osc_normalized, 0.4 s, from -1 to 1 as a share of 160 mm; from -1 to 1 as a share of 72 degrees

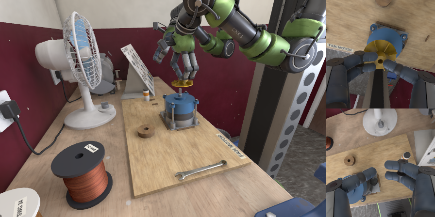R 544 -66 218, 57 -2 -82, -18 -98 -10, 14, tips 0 -16 129, 12 15 131, -12 15 131. L 504 96 182, 0 1 -100, 13 -99 -1, 10, tips 0 13 128, 12 -14 130, -12 -15 131. Base. Camera 721 562 322, -27 -86 -44, -95 32 -3

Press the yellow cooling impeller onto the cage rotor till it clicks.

[0.000, -0.002, 0.000, 0.000, 0.000, 0.000, 0.77, 0.000, 0.000, 0.000, 0.000, 0.000, 0.000, 0.000, 0.000, 0.000, 0.002, -0.028, -0.059, 0.000, 0.000, 0.000, 1.00, 0.000, 0.005, 0.006, 0.000, -0.010, 0.004, 0.000, -0.009, 0.005, 0.000, 0.000, 0.000]
